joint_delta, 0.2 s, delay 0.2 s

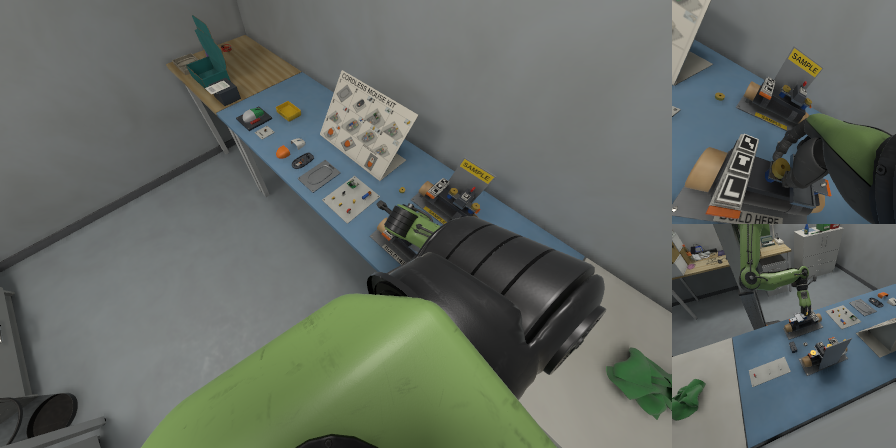R joints -29 41 119 -100 112, 250 -428 134, 0 -2 -100, -8 -100 2, 1, tips 1 36 124, 28 60 126, 7 45 70, -10 42 62. Torso joints 872. Base. Camera 104 -35 809, 40 -26 -88, -54 -84 0

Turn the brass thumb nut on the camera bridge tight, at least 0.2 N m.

R500500500500500499t514509497i493490495m500500499r500500500 B500500500
